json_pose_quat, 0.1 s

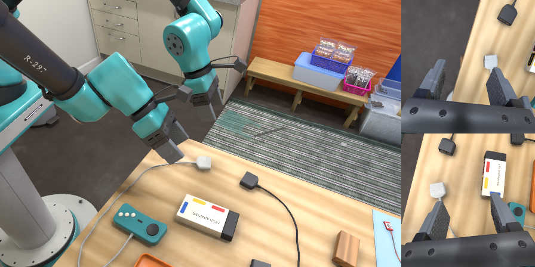R 674 -48 926, 68 -11 -73, 6 -98 21, 66. L 730 99 937, 41 -7 -91, -12 -99 2, 66. Camera 764 -437 1335, -8 73 -67, 98 17 8
{"right": {"position": [0.674, -0.048, 0.926], "rotation": [0.087, 0.927, 0.068, 0.358], "gripper": 0.066}, "left": {"position": [0.730, 0.099, 0.937], "rotation": [0.024, 0.975, -0.055, 0.212], "gripper": 0.066}}

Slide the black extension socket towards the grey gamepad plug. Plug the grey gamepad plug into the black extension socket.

{"right": {"position": [0.694, -0.022, 0.904], "rotation": [0.054, 0.909, 0.064, 0.409]}, "left": {"position": [0.776, 0.073, 0.920], "rotation": [0.028, 0.972, -0.080, 0.217]}}
